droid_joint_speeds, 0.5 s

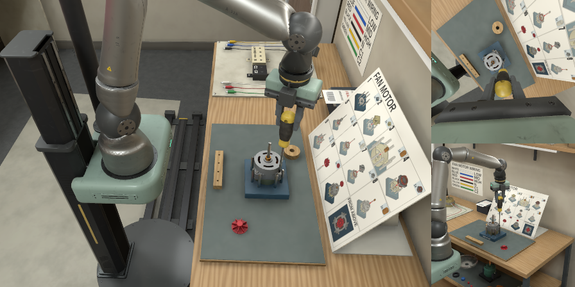R joints -36 11 -53 103 11 70 -85, 471 -77 258, 1 1 -100, 90 -43 1, 31. Torso joints 469. Base. Camera 342 -717 802, -5 72 -69, 100 5 -2

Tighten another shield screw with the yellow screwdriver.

[-0.32, 0.11, -0.42, 0.01, 0.11, -0.01, 2.04, 0.80, 0.001, 0.000, 0.000, 0.000]
